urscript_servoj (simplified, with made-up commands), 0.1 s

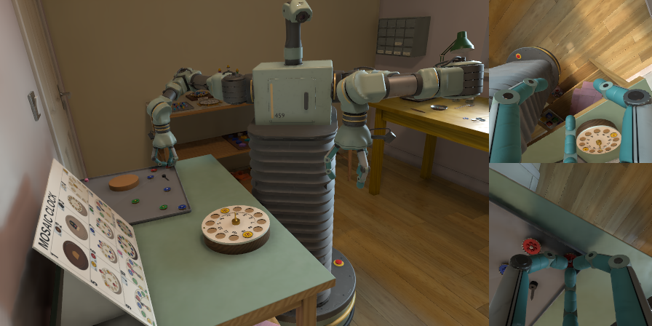R joints 88 133 -105 135 -128 92 32, 84 -521 815, 0 0 -100, -55 84 0, 10, tips 0 -13 132, 11 7 132, -11 6 132. L joints 104 45 -95 121 -114 108 68, 410 188 947, 0 0 -100, 90 44 0, 80, tips 0 48 147, 42 -24 147, -41 -24 146. Torso joints 296. Base. Camera 1308 112 1368, -89 -22 -39, -21 97 -6
right: servoj([1.5281, 2.3208, -1.8385, 2.3492, -2.2372, 1.5972, 0.5658])
right: rq_move(237)
right: set_thumb([0.000, -0.013, 0.132])
right: set_index([0.011, 0.007, 0.132])
right: set_middle([-0.011, 0.006, 0.132])
left: servoj([1.8112, 0.7799, -1.6600, 2.1204, -1.9819, 1.8779, 1.1884])
left: rq_move(112)
left: set_thumb([0.000, 0.048, 0.147])
left: set_index([0.042, -0.024, 0.147])
left: set_middle([-0.041, -0.024, 0.146])
set_torso([0.296])
set_base([0.000, 0.000, 0.0000])

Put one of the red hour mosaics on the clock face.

right: servoj([1.5344, 2.3169, -1.8576, 2.3477, -2.2468, 1.5875, 0.5747])
right: set_thumb([0.000, -0.014, 0.132])
right: set_index([0.011, 0.007, 0.133])
right: set_middle([-0.012, 0.006, 0.132])
left: set_thumb([0.000, 0.048, 0.146])
left: set_index([0.041, -0.024, 0.147])
left: set_middle([-0.041, -0.023, 0.146])
set_base([0.000, 0.000, 0.0001])
